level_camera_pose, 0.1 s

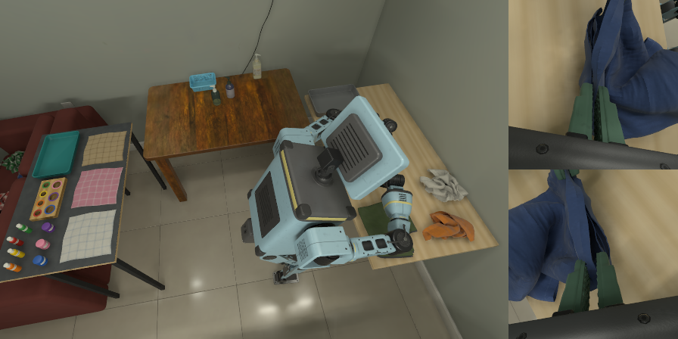R 642 1289 779, 6 81 58, 96 11 -25, 10. L 663 1292 901, -19 82 -55, -98 -12 15, 5. Base. Camera 2207, -3 83 55, 100 4 0
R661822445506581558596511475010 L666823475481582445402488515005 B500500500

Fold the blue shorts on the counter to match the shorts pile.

R661818444504582557597511478005 L666818475482582445402487513000
